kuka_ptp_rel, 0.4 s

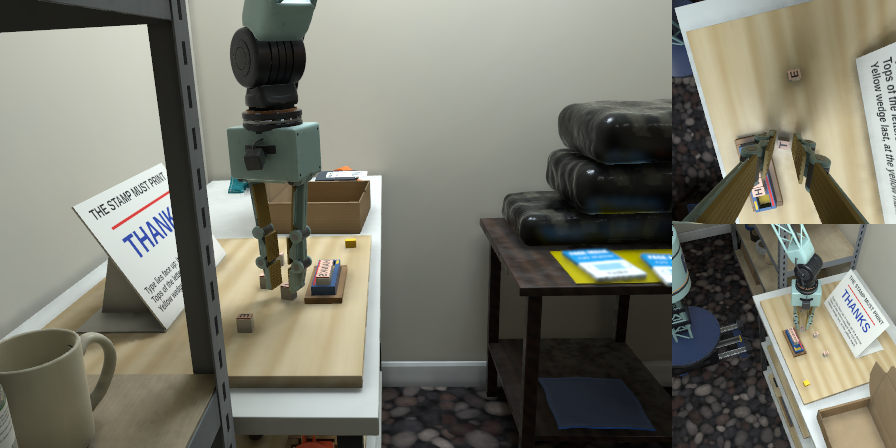R joints 48 51 97 0 32 -118, 576 -617 64, 0 0 -100, 94 -35 0, 30. Torso joints 198. Base. Camera 400 250 400, 10 -96 -28, -100 -9 -5

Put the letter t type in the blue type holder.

PTP_REL {A1 0.04, A2 0.67, A3 -0.33, A4 0.10, A5 -0.12, A6 -0.11}
